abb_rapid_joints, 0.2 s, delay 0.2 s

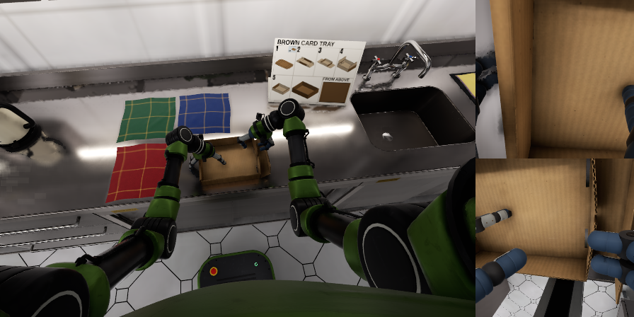R joints 5 15 88 56 -101 98, 553 -136 115, 0 25 -97, -1 -97 -25, 52, tips 0 -33 130, 12 35 130, -12 38 129. L joints -11 16 74 40 -83 97, 556 60 15, 1 0 -100, -1 -100 0, 126, tips 0 75 146, 12 -74 147, -12 -74 146. Torso joints 785. Base. Camera 97 -9 873, 48 -7 -88, -15 -99 0
T_ROB_R: MoveAbsJ [4.9,14.6,88.2,56.0,-101.0,98.1], vmax, fine, tool0;
T_ROB_R: g_MoveTo 52.2;
T_ROB_R: Set_thumb [0.0,-32.7,129.8];
T_ROB_R: Set_index [11.5,35.0,129.9];
T_ROB_R: Set_middle [-11.5,38.2,129.5];
T_ROB_L: MoveAbsJ [-10.6,16.1,73.8,39.7,-83.0,97.2], vmax, fine, tool0;
T_ROB_L: g_MoveTo 126.1;
T_ROB_L: Set_thumb [0.0,75.2,145.6];
T_ROB_L: Set_index [11.5,-74.3,146.5];
T_ROB_L: Set_middle [-11.5,-73.9,146.4];
Set_torso [785.2];
Set_base [0.0,0.0,0.0];

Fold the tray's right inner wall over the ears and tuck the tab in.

T_ROB_R: MoveAbsJ [14.5,16.4,80.1,66.7,-105.5,90.2], vmax, fine, tool0;
T_ROB_R: g_MoveTo 47.3;
T_ROB_R: Set_thumb [0.0,-32.9,129.7];
T_ROB_R: Set_index [11.5,32.0,130.2];
T_ROB_R: Set_middle [-11.5,32.2,131.0];
T_ROB_L: MoveAbsJ [-11.4,16.3,72.8,37.8,-82.2,98.0], vmax, fine, tool0;
T_ROB_L: g_MoveTo 116.9;
T_ROB_L: Set_thumb [0.0,69.3,148.0];
T_ROB_L: Set_index [11.5,-73.5,146.7];
T_ROB_L: Set_middle [-11.5,-73.8,146.6];
